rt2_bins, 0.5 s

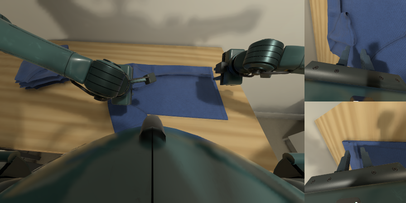R 478 -271 53, 62 -5 -79, -78 5 -62, 30. L 396 81 54, 61 -5 -79, -79 6 -61, 31. Base. Head 0 54. Camera 102 0 380, 58 0 -81, 0 -100 0

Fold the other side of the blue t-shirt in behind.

0 128 128 142 128 128 128 186 128 128 142 128 128 128 184 128 128 128 128 128
